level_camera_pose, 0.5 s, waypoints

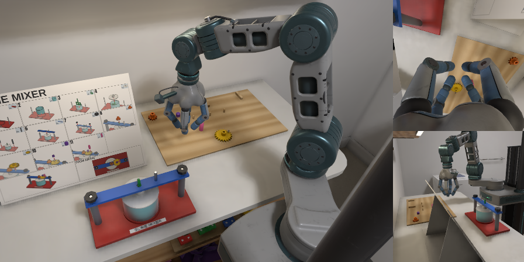R 4 592 694, 0 100 -1, 9 1 100, 29, tips 0 -25 158, 23 0 157, 0 23 157, -24 0 157. Base. Camera 736, 4 66 75, 100 -6 0
R501648423500600499509501600029t500500500i500500500m500500500r500500500 B500500500

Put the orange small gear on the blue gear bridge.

R496659453499600499488500599031t500499500i501500501m500501501r499500501
